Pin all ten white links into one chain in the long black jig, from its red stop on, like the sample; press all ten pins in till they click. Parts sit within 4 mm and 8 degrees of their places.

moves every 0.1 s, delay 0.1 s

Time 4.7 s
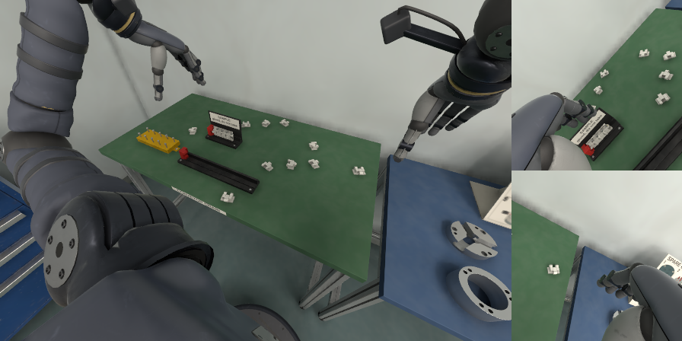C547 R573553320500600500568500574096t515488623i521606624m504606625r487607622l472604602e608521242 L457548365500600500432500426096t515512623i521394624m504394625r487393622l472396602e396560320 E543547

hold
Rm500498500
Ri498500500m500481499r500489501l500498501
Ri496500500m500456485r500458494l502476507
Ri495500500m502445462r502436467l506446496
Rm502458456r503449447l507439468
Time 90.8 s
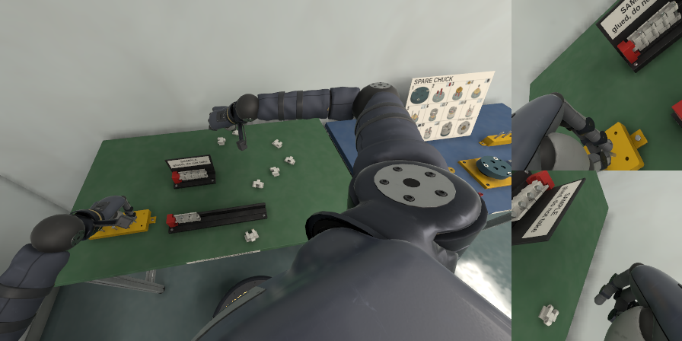C553 R472621393503582558400500505033t514514625i515580626m507544574r490540566l478539560e572565348 L404639308495600501516502401000t515461625i524449626m507445626r490459559l479459553e391603206 E461554

R506523550496511501500
R506527548497510501500
R506532544497509500500
R505536540497509500500
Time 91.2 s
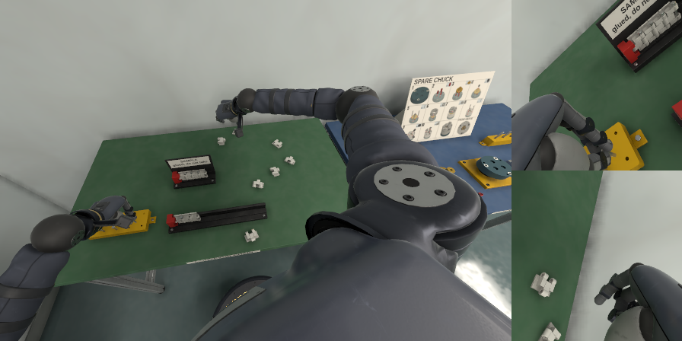C553 R475632414511585551402500521033t514514625i515580626m507544574r490540566l478539560e563569350 L404639308495600501516502401000t515461625i524449626m507445626r490459559l479459553e391603206 E461554

R504539529498507501500
R503539517e477516499
R502532507501501500500e484512498
R501522503501501500500
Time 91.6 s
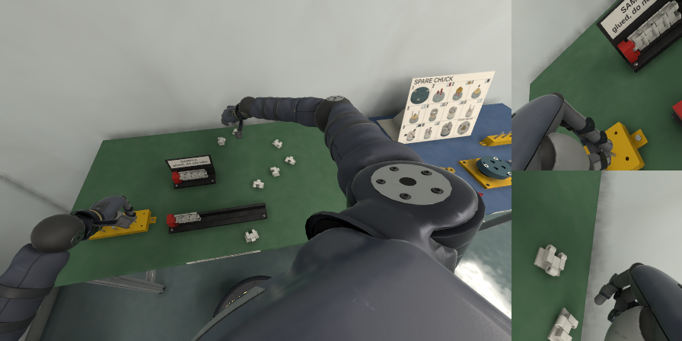C553 R477648425514587548404500529033t514514625i515580626m507544574r490540566l478539560e552575350 L404639308495600501516502401000t515461625i524449626m507445626r490459559l479459553e392603205 E461554

R501512500
R500503500
hold
hold
R501504502500499500500t500506500i500496500
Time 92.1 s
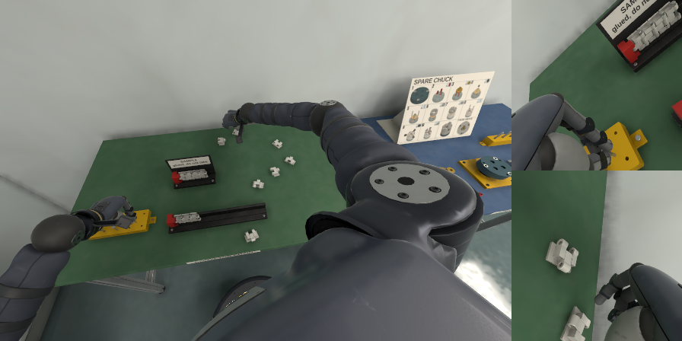C553 R477652426515586548404500529033t514514625i515580626m507544574r490540566l478539560e549578349 L404640308495600501516502401000t515461625i524449626m507445626r490459559l479459553e392603206 E461554

R502509506t500507500i500495500
R503511507499499500500i500495500
R502510506t500505500i500494500
R502508505t500504500i500494500
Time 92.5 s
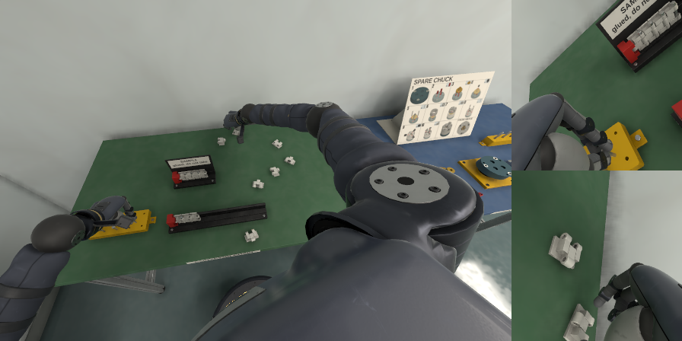C553 R478655427514587548404500528025t515520625i515576626m507544574r490540566l478539560e546579349 L404640308495600501516502401000t515461625i524449626m507445626r490459559l479459553e392603206 E461554

R500505502t500504500i500494500
R500502501t500504500i500494500
Rt500505500i500494500
Rt500501500i500498500
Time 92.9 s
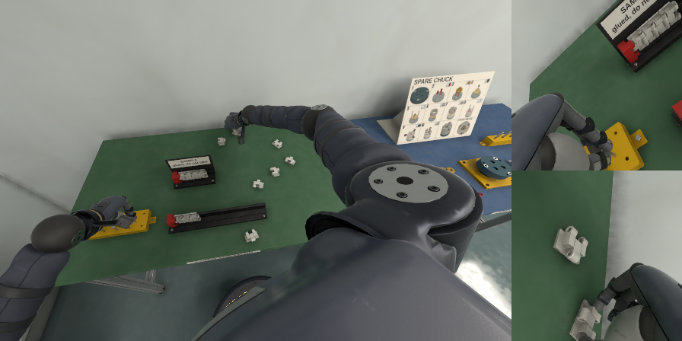C553 R478658429514587548404500528018t515524625i515569626m507544574r490540566l478539560e544580349 L404639308495600501516502401000t515461625i524449626m507445626r490459559l479459553e392603206 E461554

Rt501505499i501494499r500500499l500500499
Rt501510497i501490497m500500497r500500497l501500497
Rt502512497i502488497
Rt501511497m500500497r500500497l501501497
R500499500t501513497i502487497m500500497r500500497l501500498
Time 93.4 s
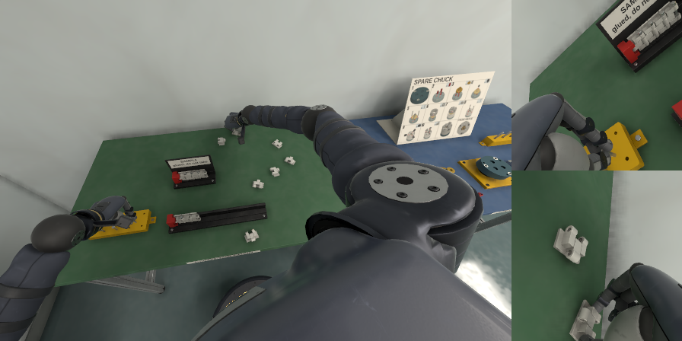C553 R478658429514587548404500528015t515525624i515567626m507544571r490540563l479539557e544580349 L404640308495600501516502401000t515461625i524449626m507445626r490459559l479459553e392603206 E461554

R500496500m500500497l500500498
R500491500m500500497r500500497l500500498
R501483500
R501479500m500500497r500501497l500501498
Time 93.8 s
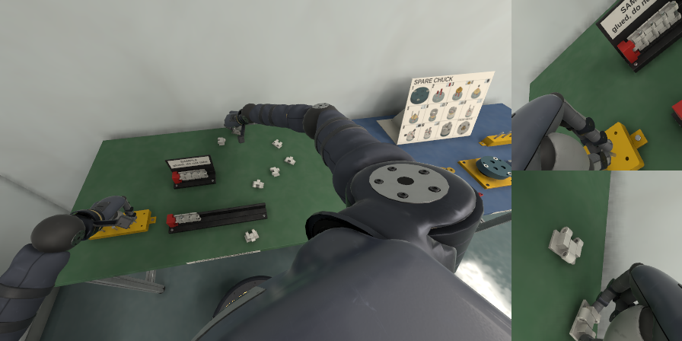C553 R478655429514587548404500528015t515525624i515567626m507544568r490540560l479540554e545580349 L404640308495600501516502401000t515461625i524449626m507445626r490459559l479459553e392603205 E461554

R500485500
hold
Rm500501497r500501498l500501498
hold
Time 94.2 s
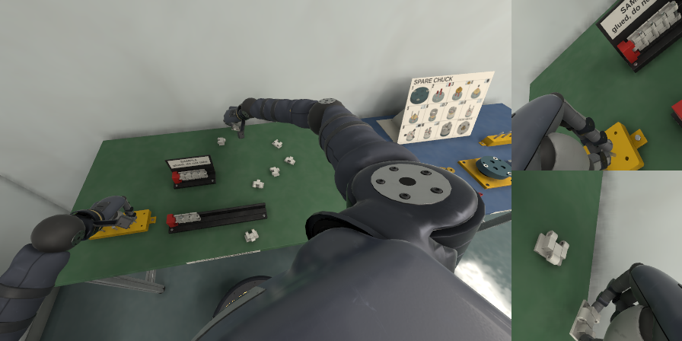C553 R478650429514587548404500528015t515525624i515567626m507544565r490541558l479541553e547577350 L404639308495600501516502401000t515461625i524449626m507445626r490459559l479459553e391603206 E461554

R500499499
R500492496497501500500r499501499
R501485492493503500500
R501487481487506499500
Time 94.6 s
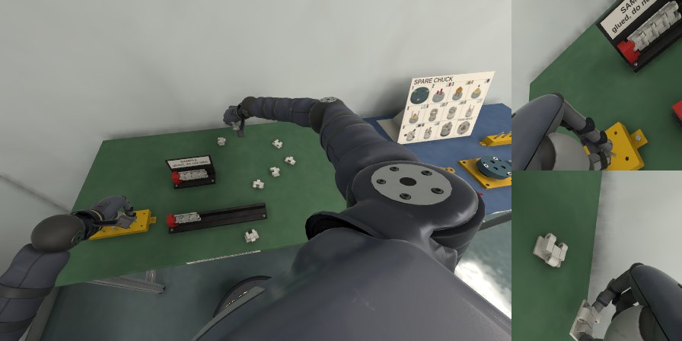C553 R478648428514588545404501529016t515525624i515567626m507545563r490542556l478541551e548576350 L404640308495600501516502401000t515461625i524449626m507445626r490459559l479459553e391603205 E461554

R502494470482510497500
R502499462481513495500e503489503
R503501460482515493500e501489503 L500500500
R503502459486518491500
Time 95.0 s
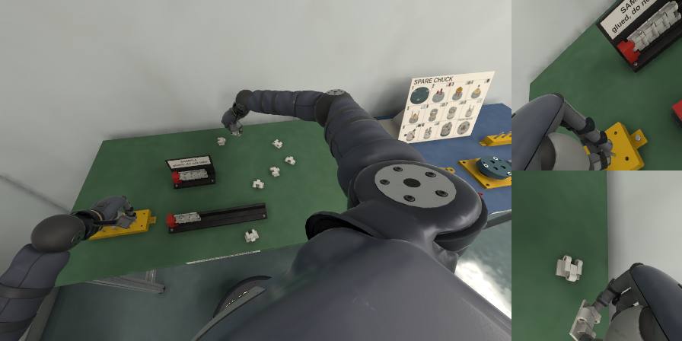C553 R479646414524595519410514542016t515525624i515567626m507545563r490542556l478541551e551572351 L404639308495600501516502401000t515461625i524449626m507445626r490459559l479459553e391603206 E461554

R502503458489520490500
R502503457493521490500
R502503457497522489500
R502503457502522489500
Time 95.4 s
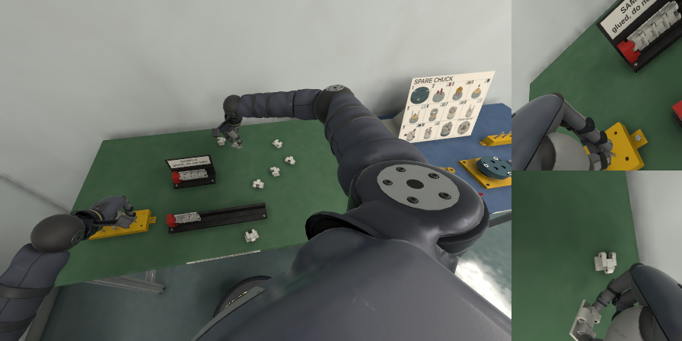C553 R481647395539592497429532563016t515525624i515567626m507545563r490542556l478541551e550569352 L404639308495600501516502401000t515461625i524449626m507445626r490459559l479459553e391603206 E461554

R502503457506522490500
R503504457510521492500
R503504458513520493500e485506499
R503505458516519495500e483508498
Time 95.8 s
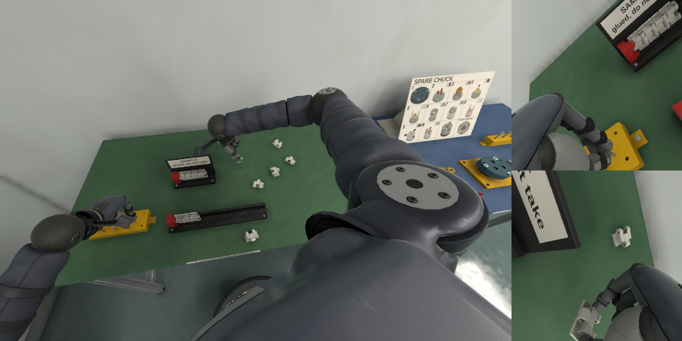C553 R483648377548587492457531585016t515525624i515567626m507545563r490542556l478541551e547571352 L404639308495600501516502401000t515461625i524449626m507445626r490459559l479459553e392603206 E461554

R503506459518518497500e481513496
R503508462518515499500
R502511469516511500500
R501514481511507501500
